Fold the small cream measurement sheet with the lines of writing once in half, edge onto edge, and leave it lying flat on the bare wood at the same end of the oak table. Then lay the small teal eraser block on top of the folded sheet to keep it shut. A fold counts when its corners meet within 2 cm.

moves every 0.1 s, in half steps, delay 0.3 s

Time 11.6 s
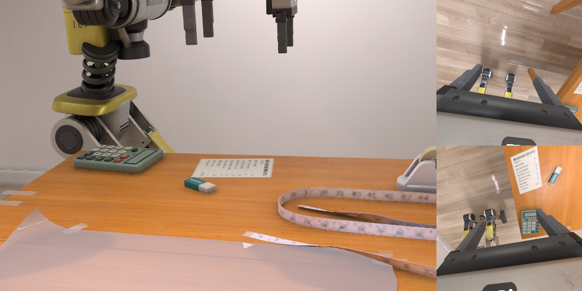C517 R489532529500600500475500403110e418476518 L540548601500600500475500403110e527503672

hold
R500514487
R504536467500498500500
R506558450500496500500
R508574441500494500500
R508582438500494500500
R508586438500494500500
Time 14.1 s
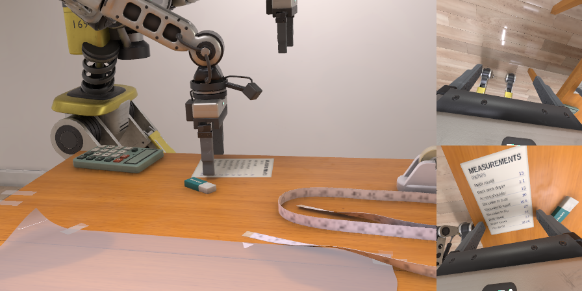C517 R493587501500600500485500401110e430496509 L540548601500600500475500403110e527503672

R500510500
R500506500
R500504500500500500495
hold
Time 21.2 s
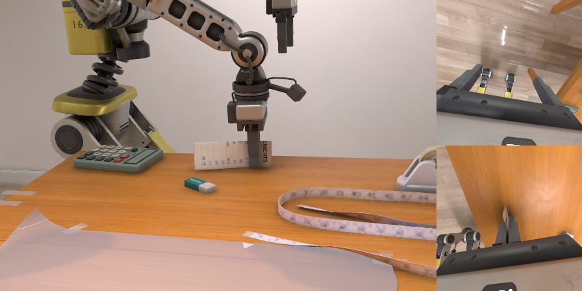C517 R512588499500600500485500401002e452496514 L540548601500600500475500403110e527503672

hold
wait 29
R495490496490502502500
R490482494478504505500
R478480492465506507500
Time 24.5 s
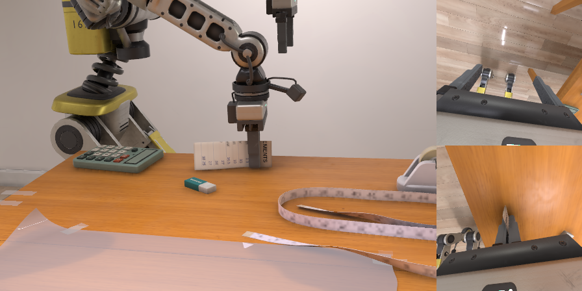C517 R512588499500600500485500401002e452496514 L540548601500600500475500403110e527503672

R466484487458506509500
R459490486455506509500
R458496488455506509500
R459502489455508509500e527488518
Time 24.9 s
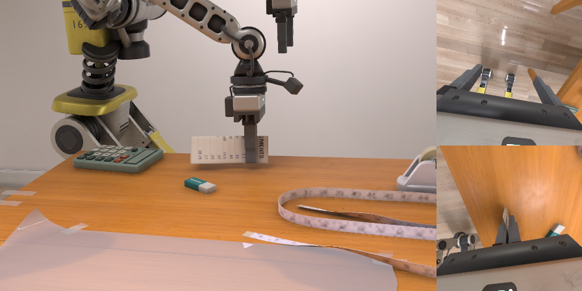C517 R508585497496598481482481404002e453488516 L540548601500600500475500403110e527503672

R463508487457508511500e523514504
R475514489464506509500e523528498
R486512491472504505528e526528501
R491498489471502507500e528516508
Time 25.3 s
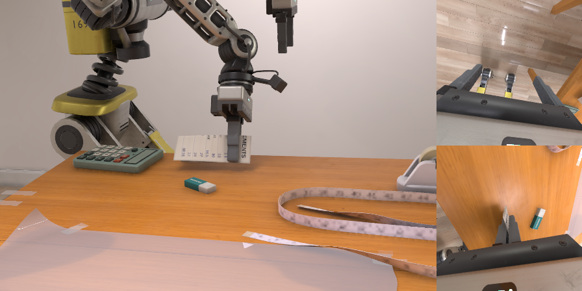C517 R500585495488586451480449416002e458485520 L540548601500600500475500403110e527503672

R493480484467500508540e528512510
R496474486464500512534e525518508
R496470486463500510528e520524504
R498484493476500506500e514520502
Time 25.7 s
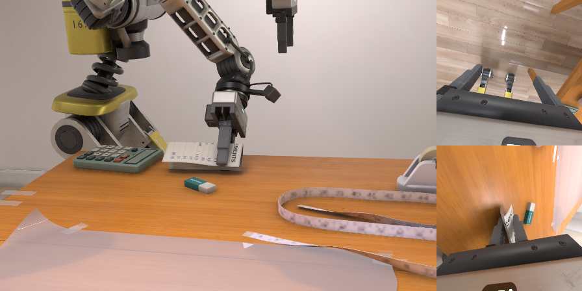C517 R497584491482570431482429432039e463489521 L540548601500600500475500403110e527503672

R498496499e507508501
R505498525e512502508
R511500549e515508507
R517500564504500501500e513516503
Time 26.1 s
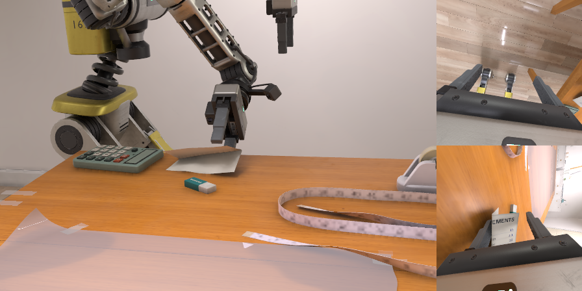C517 R496579489479553418486415449070e466492522 L540548601500600500475500403110e527503672

R518500562506500500500
R510502540506500500500
hold
hold
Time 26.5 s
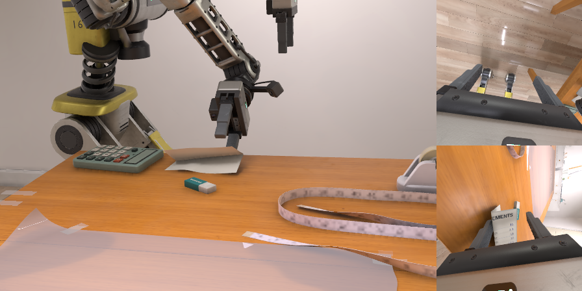C517 R499579500479554419486416447070e469494523 L540548601500600500475500403110e527503672

hold
R497472500507506495497
R495446496517512489494
R486440480534520479500
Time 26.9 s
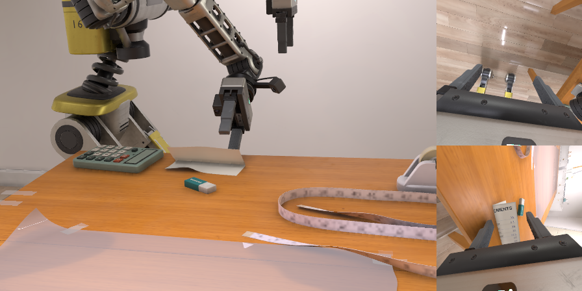C517 R500579503479556420486417446070e470494524 L540548601500600500475500403110e527503672

R477452459546528473497
R471470444553532469500
R469488437554534467496
R467504433553534469500
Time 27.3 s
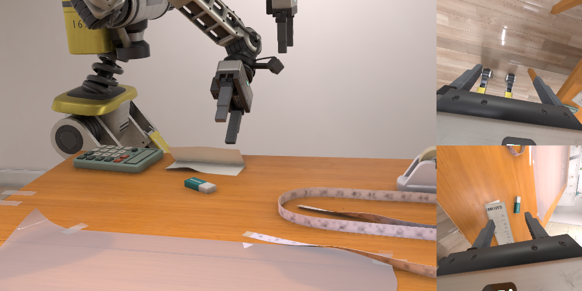C517 R497569500478572434471430434061e450488516 L540548601500600500475500403110e527503672

R470518433551532467497
R475534437550532469500
R477548444546528473500
R485554459527518484500
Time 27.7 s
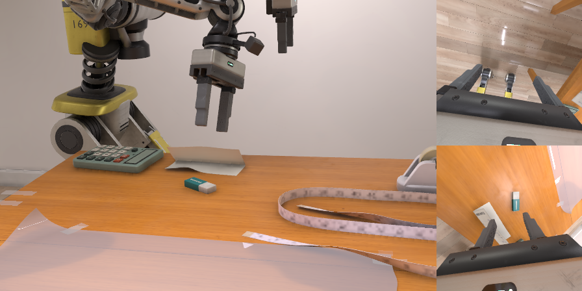C517 R491567487486595473441470425054e427499509 L540548601500600500475500403110e527503672

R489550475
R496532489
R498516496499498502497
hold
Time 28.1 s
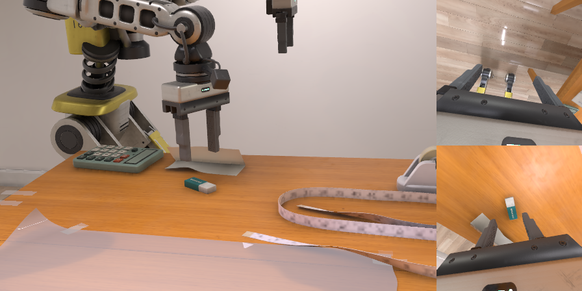C517 R487577476500600501426501432054e425505508 L540548601500600500475500403110e527503672

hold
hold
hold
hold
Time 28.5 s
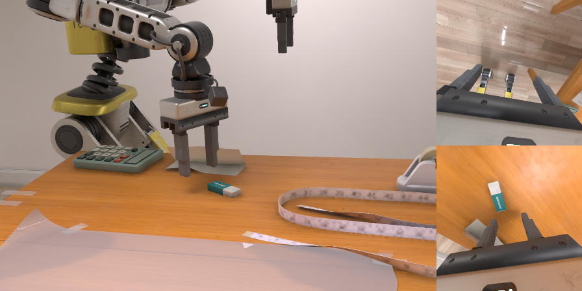C517 R486581475500600500427500432051e426505508 L540548601500600500475500403110e527503672

R527502486491500492500
R550506472486498486490
R554520470486496486500
R542534475489498491488e549490504
R524534487494498495500e541492504
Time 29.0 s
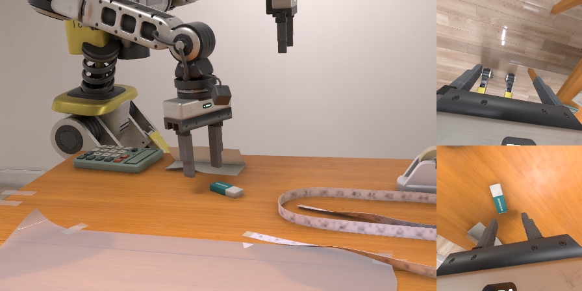C517 R492581473505600495427500431050e429503508 L540548601500600500475500403110e527503672

R510524495e521496502
R500514500e509496502
R500506500500500500462e503496503
Re502498501
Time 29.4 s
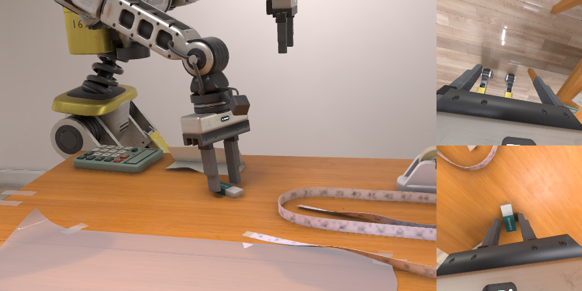C517 R498588469509599490428500430038e437502509 L540548601500600500475500403110e527503672

hold
hold
hold
hold
R499474504500498500500
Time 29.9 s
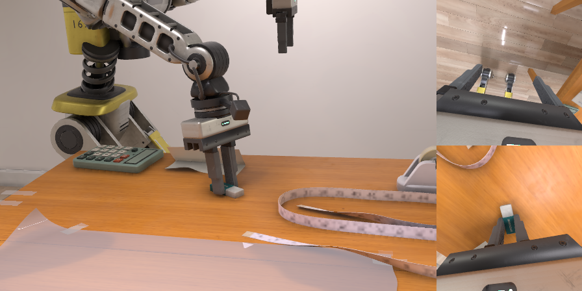C517 R498588469509599490428500430021e438502509 L540548601500600500475500403110e527503672

R497446513500494500500
R492428535500482500500
R485426558500472500500
R480440580500466500500
R477462593502466501500
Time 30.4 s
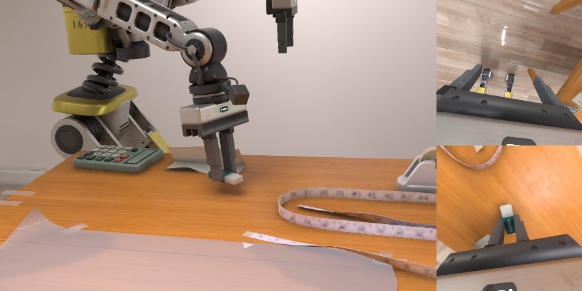C517 R497579473510599490433500426021e431499509 L540548601500600500475500403110e527503672

R474484601502466501500
R477500601502466501500
R483512580500476500500
R486518551500488503500
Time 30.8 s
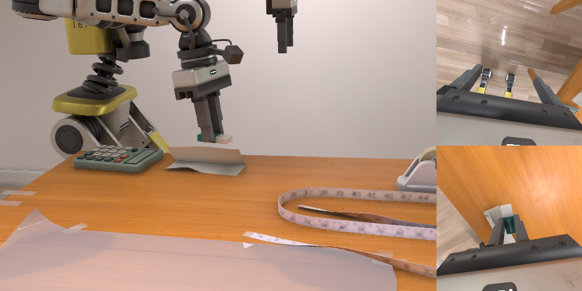C517 R492569491513599493453500412021e414512509 L540548601500600500475500403110e527503672

R491516526
R497510510
hold
R500502500
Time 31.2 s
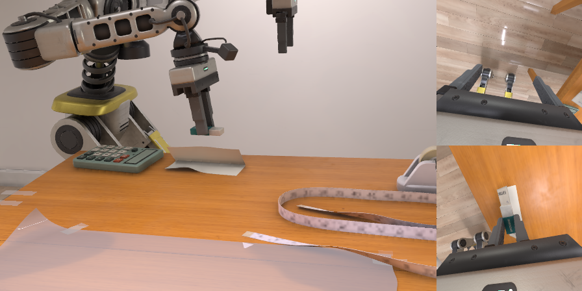C517 R489572503513599494464499407021e411527510 L540548601500600500475500403110e527503672

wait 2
R500518503500498500500
R502536501
R496540492500498500500
R494532482
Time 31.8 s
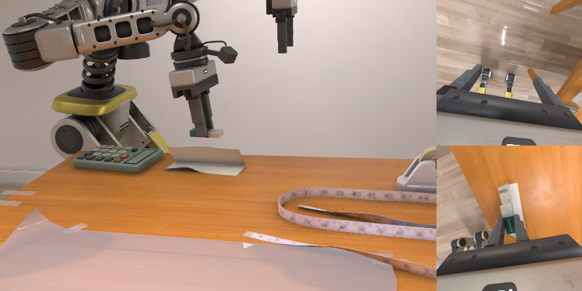C517 R489573504513599495464500407021e411527511 L540548601500600500475500403110e527503672

R493528481
R493530484
R495530488
R496528492
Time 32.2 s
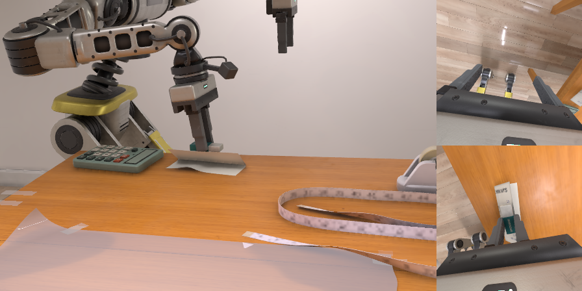C517 R489581502513599495465500406021e410530512 L540548601500600500475500403110e527503672

R498520496
R500512497500500500513
hold
R500502500
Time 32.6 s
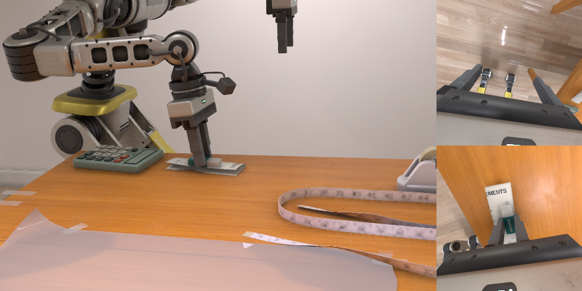C517 R488587499513599495465500406021e409532512 L540548601500600500475500403110e527503672

hold
R500500500
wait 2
R500482500
R500462500500500500511
R500438500
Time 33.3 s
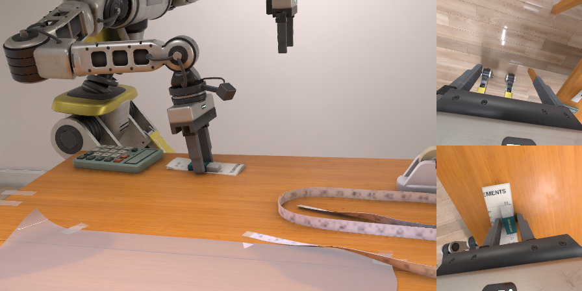C517 R488588499513599495465500406034e409533512 L540548601500600500475500403110e527503672

R499420502500500500512
R500410500
R500412500500500500505
R502428501
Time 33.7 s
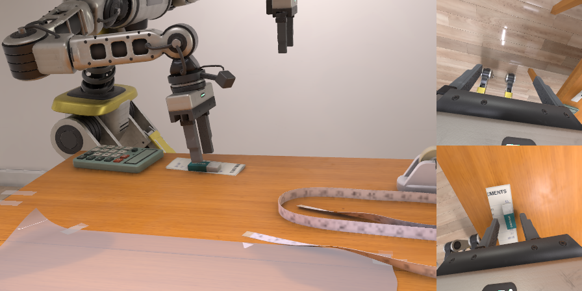C517 R488578499513599495465500406056e410530512 L540548601500600500475500403110e527503672

R500448500
R500474500
R500492500
hold
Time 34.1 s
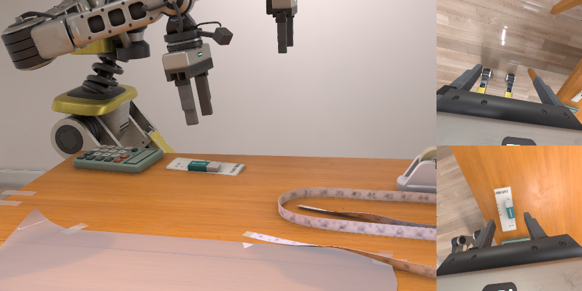C517 R488561499513599495465500406061e411524510 L540548601500600500475500403110e527503672

hold
hold
hold
hold
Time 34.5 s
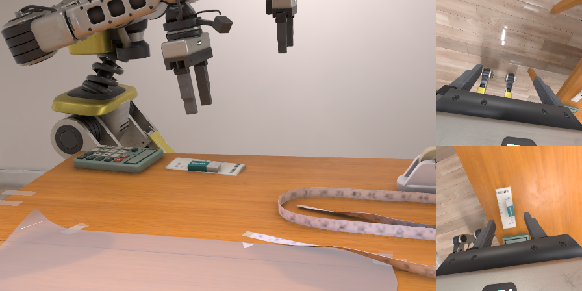C517 R488559499513599495465500406061e411524510 L540548601500600500475500403110e527503672

hold
hold
hold
hold
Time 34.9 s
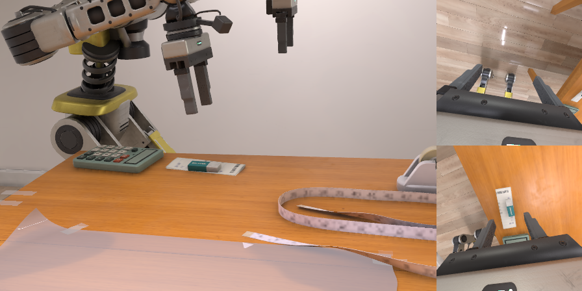C517 R488559499513599495465500406061e411524510 L540548601500600500475500403110e527503672

hold
hold
hold
hold
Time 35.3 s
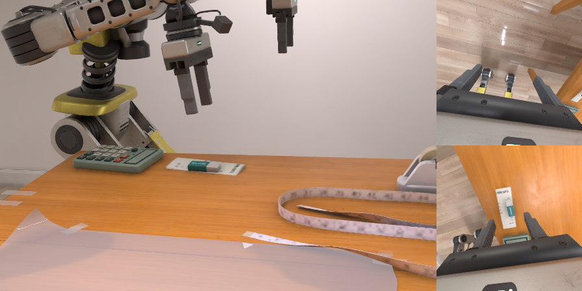C517 R488559499513599495465500406061e411524510 L540548601500600500475500403110e527503672

done
